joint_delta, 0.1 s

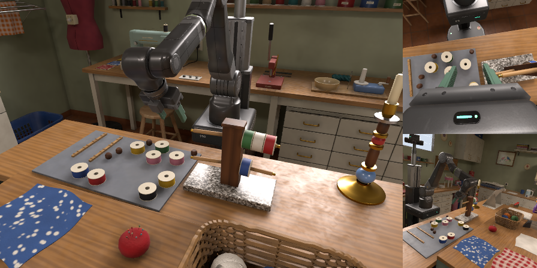R joints 3 38 69 6 104 4, 499 -67 207, -51 12 -85, 14 99 6, 63. Torso joints 406. Base. Camera 1212 255 570, -84 -27 -48, -31 95 0

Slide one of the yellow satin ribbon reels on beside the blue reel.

R533534457572495595500 B500500500
